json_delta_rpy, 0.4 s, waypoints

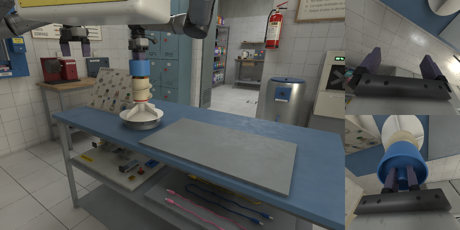R 494 146 341, 0 0 -100, -38 -93 0, 23. L 289 344 375, 0 0 -100, 0 -100 0, 94. Base. Camera -438 -314 404, 90 27 -33, 29 -96 1

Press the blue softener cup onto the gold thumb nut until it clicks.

{"right": {"position": {"x": 0.8, "y": -0.5, "z": -20.5}, "rotation": {"roll": 0.0, "pitch": 0.0, "yaw": -0.1}, "grip": 0.16}, "left": {"position": {"x": 0.2, "y": 0.3, "z": 0.0}}, "base": {"forward": 0.0, "left": 0.1, "turn_left": 0.0}}
